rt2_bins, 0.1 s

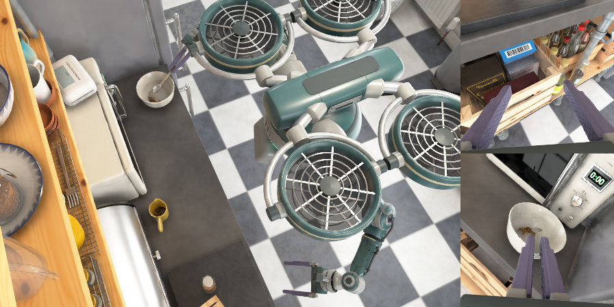R 303 -467 1023, 85 30 -44, 48 -80 37, 9. L 218 369 865, 66 -44 -61, -47 -88 13, 80. Camera 469 435 2260, -17 -37 -91, -92 40 1

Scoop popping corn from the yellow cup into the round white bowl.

0 129 128 129 124 129 130 255 128 128 128 128 128 128 0
